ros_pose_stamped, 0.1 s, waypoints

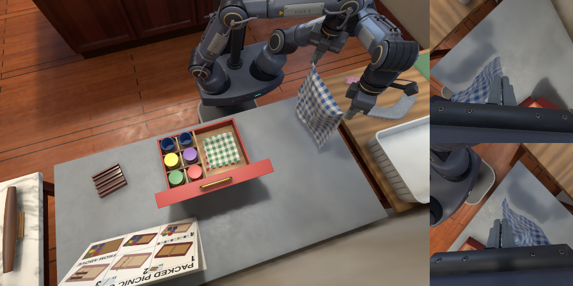R 310 168 1106, 0 0 -100, 71 70 0, 2. L 551 169 1106, 16 0 -99, 70 -71 11, 2. Base. Camera 758 -345 1730, -36 10 -93, 30 95 -2
right_pose: {position: {x: 0.3103, y: 0.1682, z: 1.1065}, orientation: {x: -0.384, y: -0.923, z: 0.001, w: 0.001}}
right_gripper: {position: 0.0018}
left_pose: {position: {x: 0.5511, y: 0.1691, z: 1.1060}, orientation: {x: 0.921, y: 0.381, z: 0.072, w: 0.029}}
left_gripper: {position: 0.0018}
base: {forward: 0.0000, left: 0.0000, turn_left: 0.000}

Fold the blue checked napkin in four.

right_pose: {position: {x: 0.3102, y: 0.1666, z: 1.1029}, orientation: {x: -0.385, y: -0.923, z: 0.001, w: 0.001}}
right_gripper: {position: 0.0000}
left_pose: {position: {x: 0.5513, y: 0.1671, z: 1.1024}, orientation: {x: 0.921, y: 0.381, z: 0.073, w: 0.030}}
left_gripper: {position: 0.0000}
base: {forward: 0.0000, left: 0.0001, turn_left: 0.000}
